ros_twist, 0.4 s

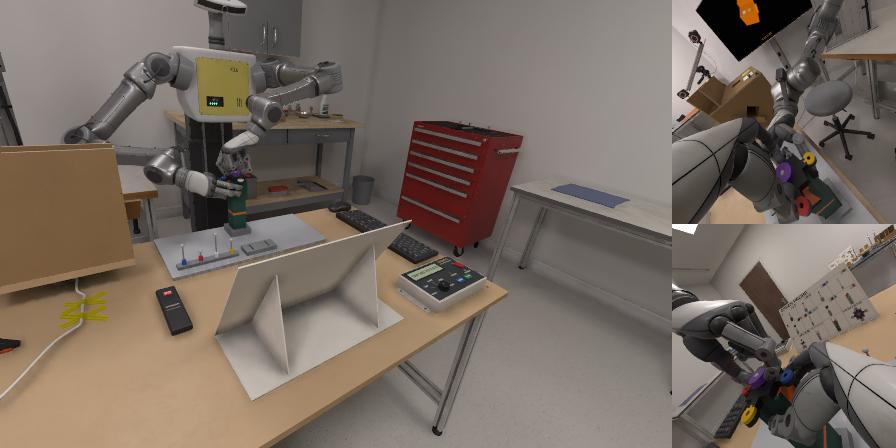R 562 -137 179, 0 95 -31, 100 0 0, 39, tips 14 22 134, 26 77 135, 7 77 135, -11 47 60. L 562 -133 222, 0 2 -100, 10 100 2, 17, tips 16 -28 122, 18 -74 123, 7 -49 68, -11 -47 60. Base. Camera 1585 -525 557, -70 58 -42, 60 80 10

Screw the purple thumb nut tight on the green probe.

right_twist: {linear: {x: 0.001, y: 0.001, z: -0.001}, angular: {x: 0.00, y: 0.00, z: 0.00}}
right_gripper: {position: 0.024}
right_thumb: {thumb_x: 0.000, thumb_y: 0.000, thumb_z: 0.000}
right_index: {index_x: 0.000, index_y: 0.000, index_z: 0.000}
right_middle: {middle_x: 0.000, middle_y: 0.000, middle_z: 0.000}
right_ring: {ring_x: 0.000, ring_y: 0.000, ring_z: 0.000}
left_twist: {linear: {x: -0.003, y: 0.000, z: -0.001}, angular: {x: 0.00, y: -0.01, z: 1.56}}
left_gripper: {position: 0.017}
left_thumb: {thumb_x: -0.001, thumb_y: 0.003, thumb_z: 0.000}
left_index: {index_x: 0.000, index_y: 0.000, index_z: 0.000}
left_middle: {middle_x: 0.000, middle_y: 0.003, middle_z: 0.027}
left_ring: {ring_x: 0.000, ring_y: 0.006, ring_z: 0.024}
cmd_vel: {linear: {x: 0.000, y: 0.000}, angular: {z: 0.000}}
